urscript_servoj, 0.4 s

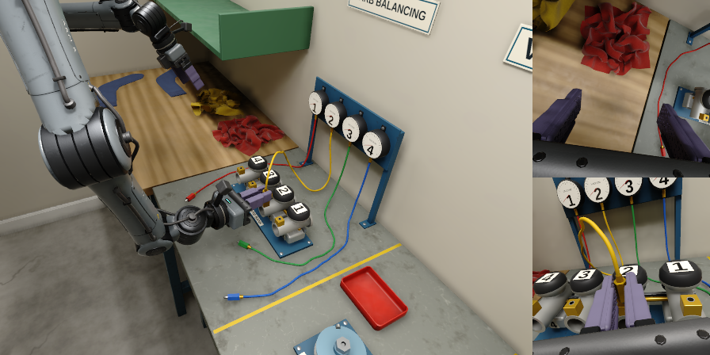R joints 5 29 -79 50 70 12 -114, 410 -281 941, 98 17 -7, 17 -99 0, 14. L joints -14 24 -18 122 -33 -70 -107, 384 164 1069, 44 -11 -89, 12 -98 18, 94. Torso joints 786. Base. Camera 92 -834 1506, 39 67 -63, 88 -47 4
servoj([0.0796, 0.5075, -1.3857, 0.8787, 1.2171, 0.2157, -1.9821]) # right
rq_move(217) # right
servoj([-0.2387, 0.4228, -0.3154, 2.1244, -0.5828, -1.2210, -1.8756]) # left
rq_move(0) # left
set_torso([0.786])
set_base([0.000, 0.000, 0.0000])

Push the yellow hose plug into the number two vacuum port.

servoj([0.0648, 0.5102, -1.3979, 0.8927, 1.1762, 0.1809, -1.9998]) # right
rq_move(254) # right
servoj([-0.2467, 0.4226, -0.3091, 2.1306, -0.5888, -1.2227, -1.8740]) # left
